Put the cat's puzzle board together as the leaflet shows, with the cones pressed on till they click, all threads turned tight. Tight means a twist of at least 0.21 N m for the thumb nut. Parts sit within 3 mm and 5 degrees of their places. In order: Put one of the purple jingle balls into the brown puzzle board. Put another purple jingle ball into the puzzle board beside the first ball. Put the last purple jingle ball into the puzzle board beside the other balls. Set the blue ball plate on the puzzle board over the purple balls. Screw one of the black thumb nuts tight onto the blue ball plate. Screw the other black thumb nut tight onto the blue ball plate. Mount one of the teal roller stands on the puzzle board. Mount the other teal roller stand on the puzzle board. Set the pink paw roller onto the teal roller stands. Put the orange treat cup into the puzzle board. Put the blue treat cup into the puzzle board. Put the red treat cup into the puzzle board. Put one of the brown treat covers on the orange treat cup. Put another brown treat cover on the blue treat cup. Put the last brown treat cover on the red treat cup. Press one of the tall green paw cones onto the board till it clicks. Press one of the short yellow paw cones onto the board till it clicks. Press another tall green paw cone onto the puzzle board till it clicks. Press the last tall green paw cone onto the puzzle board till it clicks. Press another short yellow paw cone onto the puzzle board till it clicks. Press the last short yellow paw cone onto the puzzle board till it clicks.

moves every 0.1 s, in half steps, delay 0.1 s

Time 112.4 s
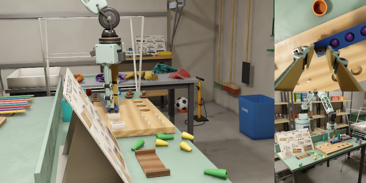C511 R470576580500600500525500597039e384411570

R500500500500420500500
R498500499500418500500
R500500500500418500500
R500500500500420500500
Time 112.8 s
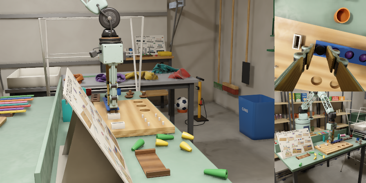C511 R470576580500600500466500594039e384411570

R500500500500420500500
R500500500500418500500
R500500500500418500500
R500500500500420500500
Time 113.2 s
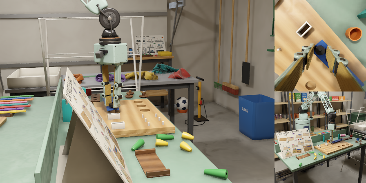C511 R470576580500600500418500558039e384411571

R500500500500418500500
R500500500500418500500
R500500500500420500500
R500500500500420500500
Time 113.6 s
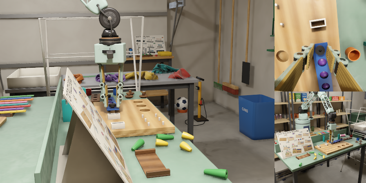C511 R470576580500600500400500501039e384411571

R500500500500418500500
R500500500500418500500
R500500500500418500500
R500500500500420500500
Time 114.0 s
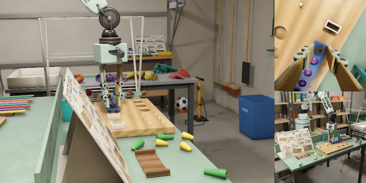C511 R470576580500600500417500444039e384411571

R500500500500434500500
R500500500500466500500
hold
hold
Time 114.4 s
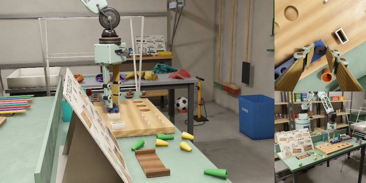C511 R470576580500600499450500413039e384411571

R500500500500502500461
hold
hold
hold
